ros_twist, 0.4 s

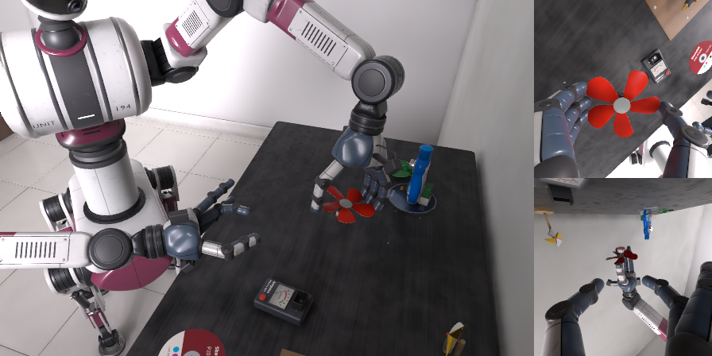R 664 210 164, 20 98 -1, -98 20 0, 55, tips 0 -37 144, 23 102 129, 0 36 146, -23 102 129. L 707 397 182, 8 -21 -98, -8 -98 20, 98, tips 0 62 145, 23 -56 146, 0 -54 147, -23 -56 146. Camera 1170 13 686, -72 34 -61, 44 90 -1

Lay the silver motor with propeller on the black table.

right_twist: {linear: {x: -0.013, y: -0.071, z: 0.002}, angular: {x: 0.00, y: 0.00, z: 0.00}}
right_gripper: {position: 0.055}
right_thumb: {thumb_x: 0.000, thumb_y: 0.000, thumb_z: 0.000}
right_index: {index_x: 0.000, index_y: 0.000, index_z: 0.000}
right_middle: {middle_x: 0.000, middle_y: 0.000, middle_z: 0.000}
right_ring: {ring_x: 0.000, ring_y: 0.000, ring_z: 0.000}
left_twist: {linear: {x: 0.009, y: 0.059, z: -0.148}, angular: {x: 0.22, y: -0.10, z: 0.00}}
left_gripper: {position: 0.095}
left_thumb: {thumb_x: 0.000, thumb_y: 0.000, thumb_z: 0.000}
left_index: {index_x: 0.000, index_y: 0.000, index_z: 0.000}
left_middle: {middle_x: 0.000, middle_y: 0.000, middle_z: 0.000}
left_ring: {ring_x: 0.000, ring_y: 0.000, ring_z: 0.000}
